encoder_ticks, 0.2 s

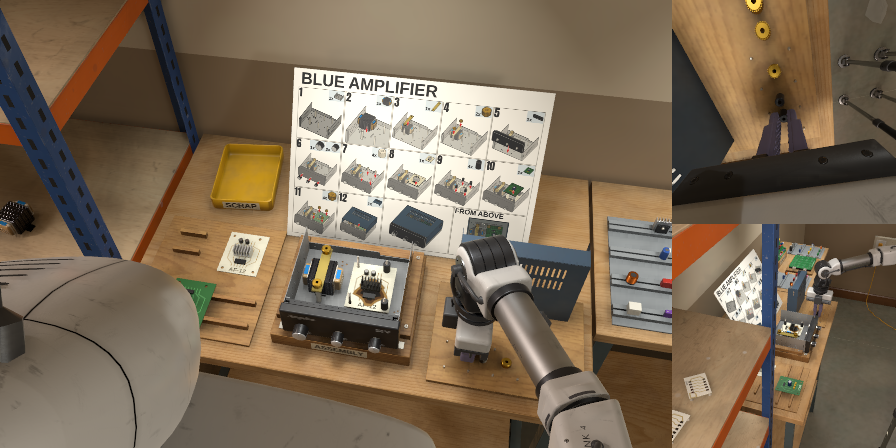R joints 91 96 -101 117 -90 77 -64, 604 -239 34, 0 0 -100, -100 0 0, 11. Torso joints 674. Base. Camera 75 -190 961, 61 17 -77, 21 -98 -4
3079,3140,899,3378,1026,2928,1316,11,674,0,0,2048

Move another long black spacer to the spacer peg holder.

3080,3140,898,3378,1026,2928,1315,24,674,0,0,2048
